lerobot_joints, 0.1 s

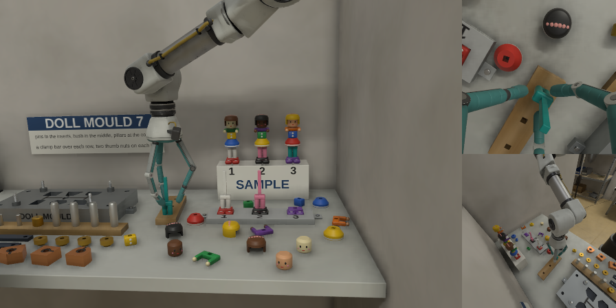R joints 42 74 -84 121 55 -64 -22, 373 -368 56, 0 0 -100, 24 97 0, 33, tips 0 -23 200, 20 11 199, -20 12 199. Torso joints 531. Base. Camera -541 -339 344, 96 -20 -20, -21 -98 -3
{"j1.pos": 42.4, "j2.pos": 74.0, "j3.pos": -84.2, "j4.pos": 121.2, "j5.pos": 55.5, "j6.pos": -64.1, "j7.pos": -21.6, "grip.pos": 19, "thumb_x.pos": 0.0, "thumb_y.pos": -22.8, "thumb_z.pos": 199.9, "index_x.pos": 19.9, "index_y.pos": 11.4, "index_z.pos": 199.4, "middle_x.pos": -19.6, "middle_y.pos": 11.6, "middle_z.pos": 199.4, "t1.pos": 531.2, "forward.pos": 0.0, "left.pos": 0.0, "turn_left.pos": 0.0}

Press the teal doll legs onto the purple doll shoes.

{"j1.pos": 41.8, "j2.pos": 73.5, "j3.pos": -84.4, "j4.pos": 120.5, "j5.pos": 54.6, "j6.pos": -63.3, "j7.pos": -21.3, "grip.pos": 19, "thumb_x.pos": 0.0, "thumb_y.pos": -22.7, "thumb_z.pos": 199.9, "index_x.pos": 20.5, "index_y.pos": 11.2, "index_z.pos": 199.6, "middle_x.pos": -19.5, "middle_y.pos": 11.6, "middle_z.pos": 199.5, "t1.pos": 531.2, "forward.pos": 0.1, "left.pos": 0.1, "turn_left.pos": 0.0}
